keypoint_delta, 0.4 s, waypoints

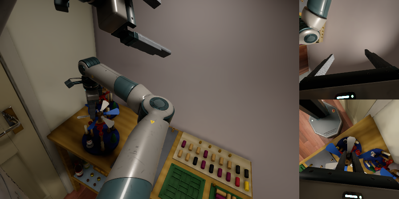R -212 585 561, -6 100 -3, -39 0 92, 22. L 38 107 417, 69 44 58, -24 -61 75, 128. Base. Camera 1610, 8 63 77, 99 -12 0

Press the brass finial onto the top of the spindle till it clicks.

R505457496501501500501501500 L500500500 B500500500
